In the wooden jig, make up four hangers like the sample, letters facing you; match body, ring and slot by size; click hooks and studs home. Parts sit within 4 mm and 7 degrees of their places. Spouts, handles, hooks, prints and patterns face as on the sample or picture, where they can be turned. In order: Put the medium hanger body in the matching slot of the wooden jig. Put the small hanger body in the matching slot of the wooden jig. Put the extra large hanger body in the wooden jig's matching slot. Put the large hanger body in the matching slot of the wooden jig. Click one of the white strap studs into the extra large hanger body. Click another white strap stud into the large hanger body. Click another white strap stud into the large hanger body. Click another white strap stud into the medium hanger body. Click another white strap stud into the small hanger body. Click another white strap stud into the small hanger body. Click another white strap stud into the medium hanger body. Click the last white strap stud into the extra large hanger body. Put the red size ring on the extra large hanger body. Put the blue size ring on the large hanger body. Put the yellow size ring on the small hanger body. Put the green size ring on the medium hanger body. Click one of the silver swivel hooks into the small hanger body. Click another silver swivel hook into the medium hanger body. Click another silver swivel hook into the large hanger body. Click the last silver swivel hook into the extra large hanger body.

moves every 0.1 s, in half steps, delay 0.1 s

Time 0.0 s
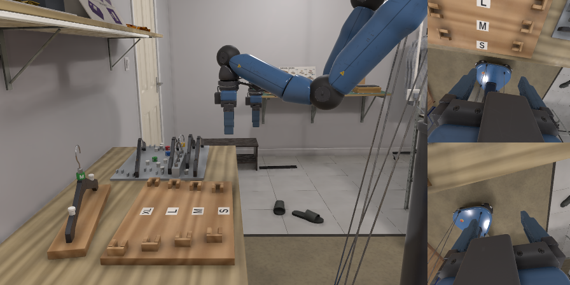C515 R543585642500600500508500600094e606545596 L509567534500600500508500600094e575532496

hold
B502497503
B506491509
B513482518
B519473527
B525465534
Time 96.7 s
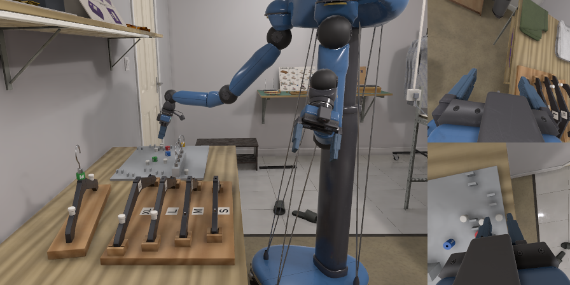C515 R423617723470596501503500600035e515557695 L562571473475577441404473505094e599580561

R499530498
R499534498500502500500
R500530500
R500526500
R502520500
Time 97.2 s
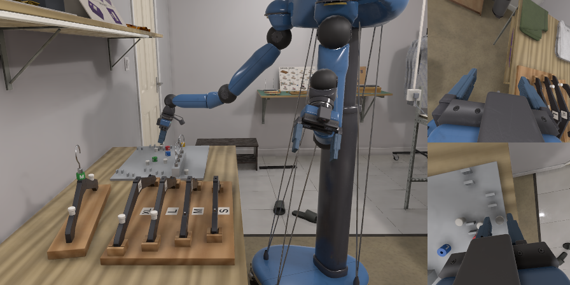C515 R423624722471596501504500600035e514556695 L562571473475577441404473505094e599580561

R502510500
R502504500
R500500500
R500498500500500500464
hold
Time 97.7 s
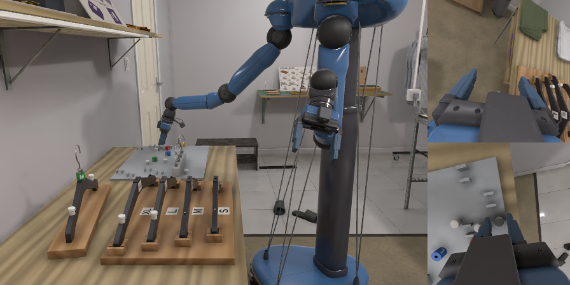C515 R423627722471596501504500600035e514555695 L562571473475577441404473505094e599580561

R500500500
hold
hold
hold
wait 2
R500482498
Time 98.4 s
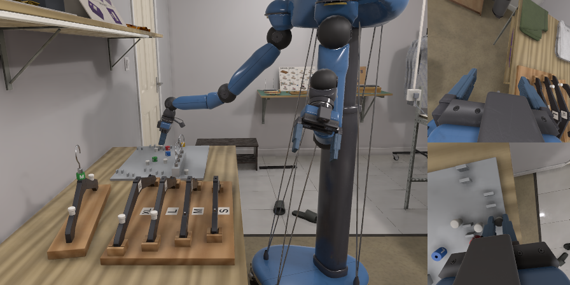C515 R423627722471596501504500600018e514555695 L562571473475577441404473505094e599580561

R502464492
R504454474500496500500
R510448451500494500500
R514450427500494500500
R517456412500492498500
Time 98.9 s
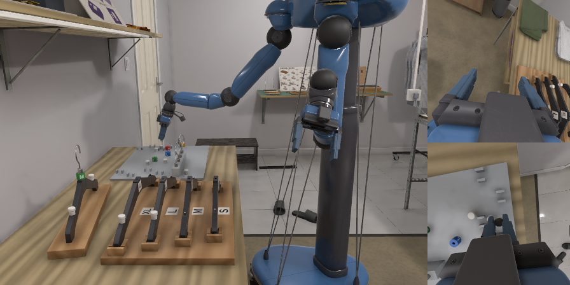C515 R424616715470595501502500600018e517559691 L562571473475577441404473505094e599580561

R517464403499490498500
R518470399499490498500
R519474398498490500500
R519476398500490500500
R520478400500490500500
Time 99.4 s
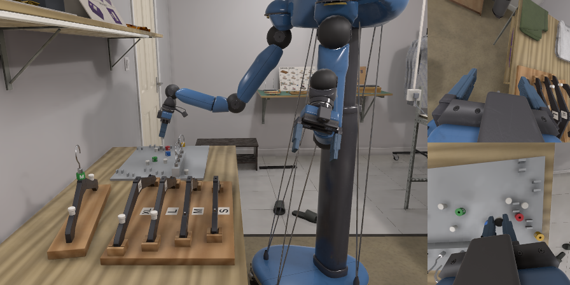C515 R429607688471596498493500600018e524566680 L562571473475577441404473505094e599580561

R521480398500490498500
R519482398499490498500
R519484398498490500500
R519484398498490500500
R521484398500490500500
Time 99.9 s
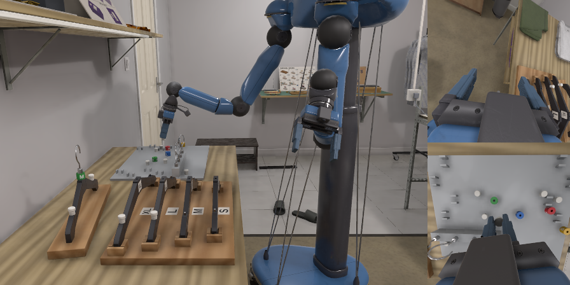C515 R435602659472596495483500599018e527568670 L562571473475577441404473505094e599580561

R519484398500490500500
R519486396498490500500
R519486396498490500500
R521486398500490500500
R521488398500490500500
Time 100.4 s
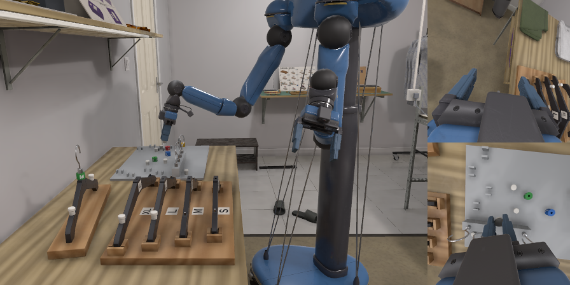C515 R441597628473596493473500596018e528567657 L562571473475577441404473505094e599580561

R519488398500490500500
R519488398498490500500
R521490398498490500500
R521490396500490502500
R521492398500490502500
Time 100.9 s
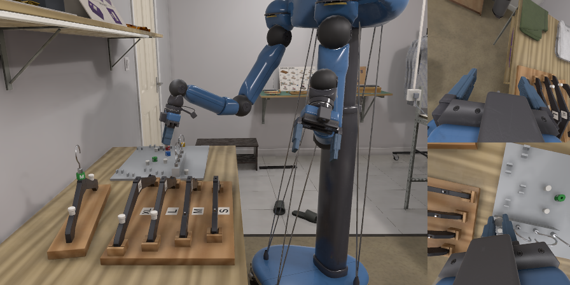C515 R446595602474596490465500594018e527564648 L562571473475577441404473505094e599580561

R519494398498490500500
R519494396498490500500
R521496396500490500500
R521502398500488502500
R520508402498490501500
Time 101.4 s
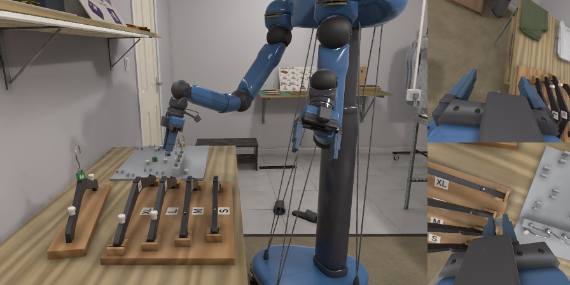C515 R452594573474596488456500590018e526556633 L562571473475577441404473505094e599580561

R518512410498492501500
R514522427500492500500
R508532450500494500500
R504534474
R501530494
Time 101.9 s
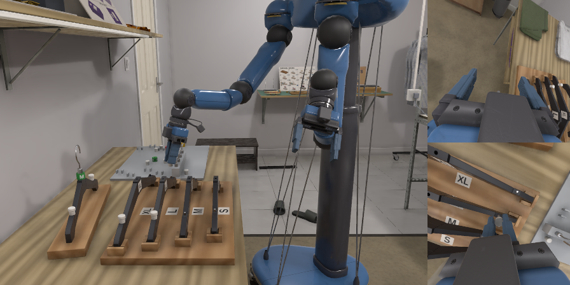C515 R455600553475596486450500587018e524546621 L562571472475577441404473505094e599580561

R501518502
hold
hold
R500498500
R500500500
R500510500
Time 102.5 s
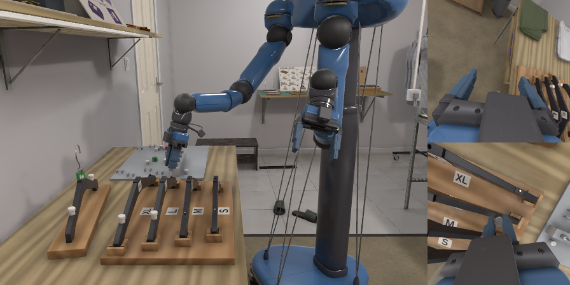C515 R456603553475596485450500587018e525546620 L562571473475577441404473505094e599580561

R502520500
R502522500
R500518500
R500514500
R500512500
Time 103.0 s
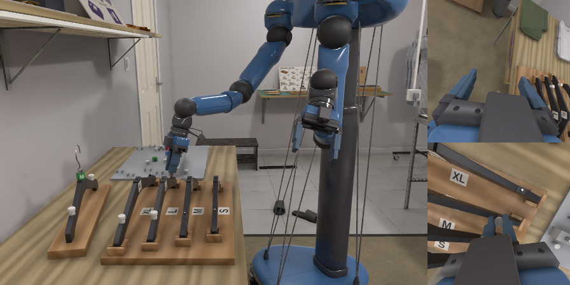C515 R456608553475596485450500587018e525545620 L562571473475577441404473505094e599580561

hold
hold
hold
R502508500
R502514500
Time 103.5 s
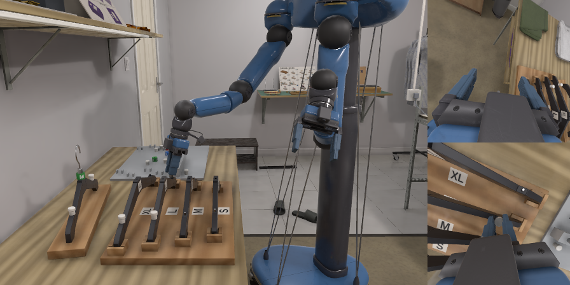C515 R456609553475596485450500587018e524545620 L562571473475577441404473505094e599580561

R500516500
R500522500
hold
hold
hold
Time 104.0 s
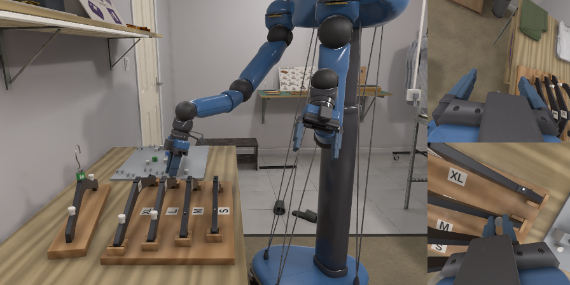C515 R456610553474595485450500587018e524544620 L563570473475576441404473505094e599580561

R502512500
R502502500500500498510
R500500500500500498507
hold
R502500500
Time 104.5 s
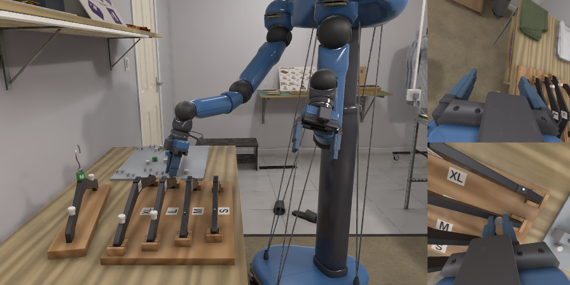C515 R456610553475596485450500587018e525545620 L562571473475577441404473505094e599580561

hold
hold
hold
hold
R499480504
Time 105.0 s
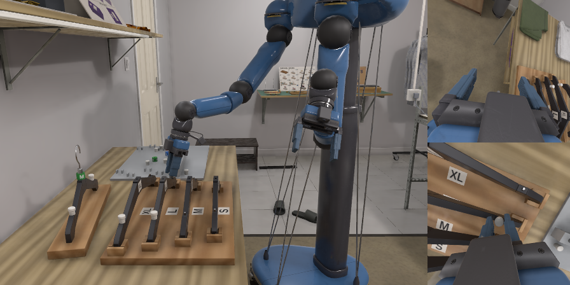C515 R456610553475596485450500587025e525545620 L562571473475577441404473505094e599580561

R497462514500504500500
R493458537500512498500
R487464563499520494500
R483472588500530492500
R479478604499534494500
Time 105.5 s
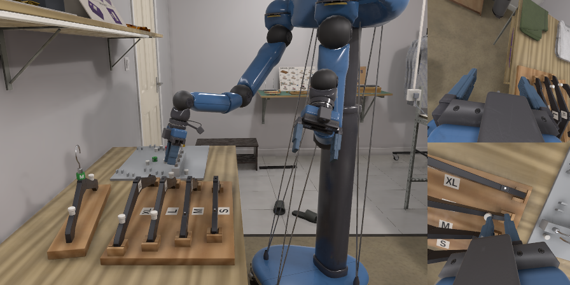C515 R454601563476596488461502592025e525550625 L562571473475577441404473505094e599580561

R477486610499536494500
R479490610502538492500
R479494610502538492500
R477496610501536494500
R477500610503536497500
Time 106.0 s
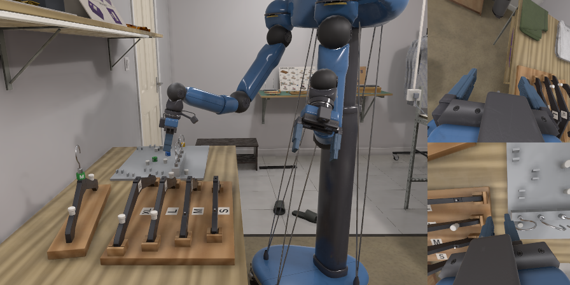C515 R448598593479598495495504600025e524558639 L562571473475577441404473505094e599580561

R479500610503538497500
R479502610503538497500
R477502610503536497505
R477502610503536497500
R479502610502538499500
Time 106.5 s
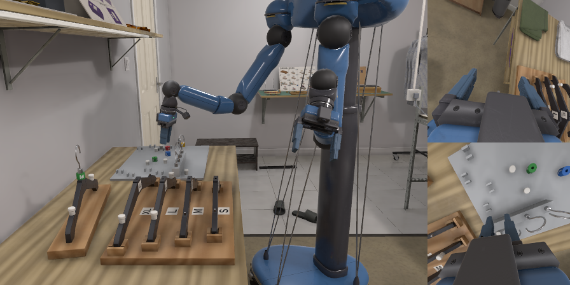C515 R442598624483598504530501595025e523562651 L562571473475577441404473505094e599580561

R479504610504538499500
R479506610504538499500
R479506610504536501500
R477506610504536501500
R478506608506536501500
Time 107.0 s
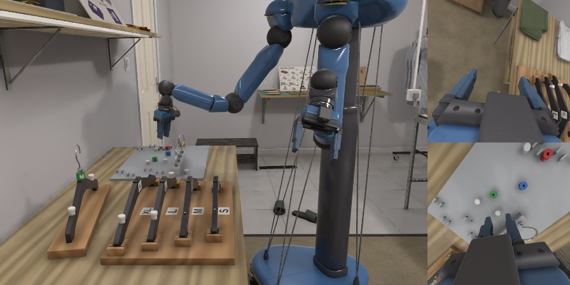C515 R436600655486598513562499579030e520563661 L562571473475577441404473505094e599580561

R477506610505538503500
R479510610505538503500
R480512608505536503500
R480514608505536503500
R480518608505536505500
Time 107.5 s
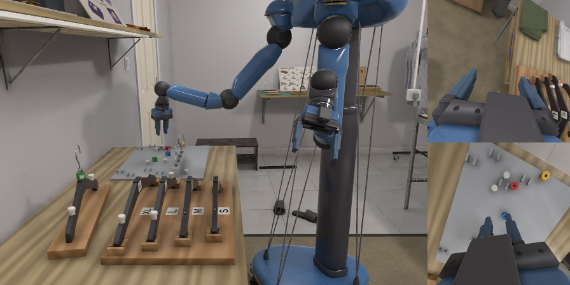C515 R430603685490597521585497552030e515560672 L562571473475577441404473505094e599580561

R479522604507534506500
R480528598507532506500
R485536579505526505500
R491542555503518505500
R493540527503508503500
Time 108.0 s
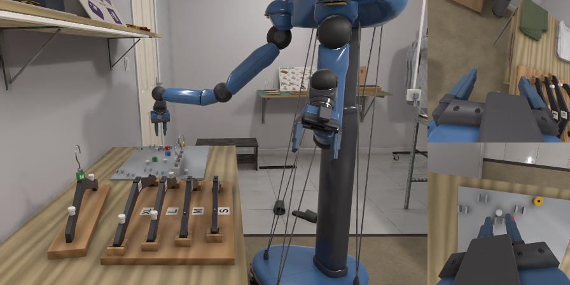C515 R425611711494596528597499525030e508553682 L562571473475577441404473505094e599580561

R498532508
R500518498
hold
hold
hold
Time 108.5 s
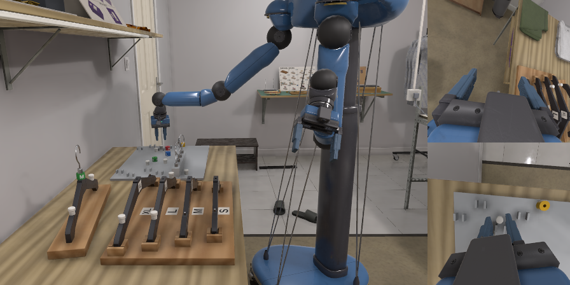C515 R424617713493595529597500523030e507551684 L562571473475577441404473505094e599580561

R498516500
R498532500
R500534500
R500530500
R500526500
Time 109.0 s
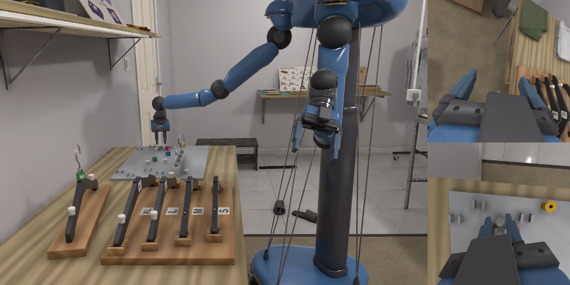C515 R424623713493595529597500523030e505549684 L562571473475577441404473505094e599580561

R500522500
R500512500
hold
hold
R502500500500502500469
hold
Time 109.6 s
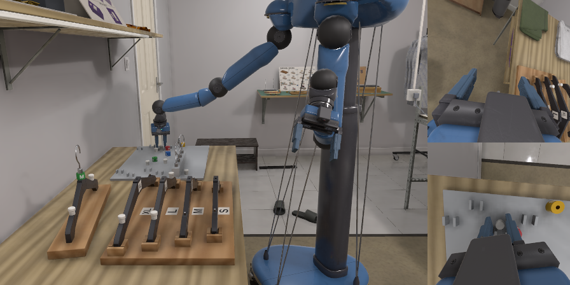C515 R424627713493595529597500523030e503547684 L562571473475577441404473505094e599580561

hold
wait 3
R500498500
hold
hold
R500500500
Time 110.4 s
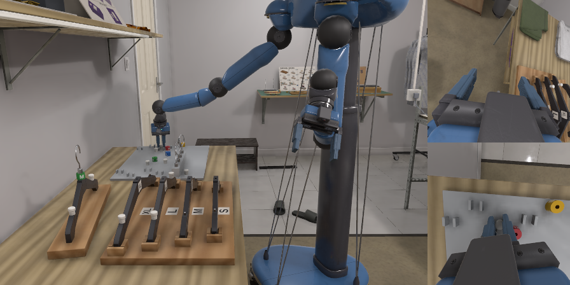C515 R424627713494595529598500522019e503547684 L562571473475577441404473505094e599580561

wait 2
R500480500
R501458496498498500500
R506442483498494500500
R512430468498490500500
R518428443499486498500
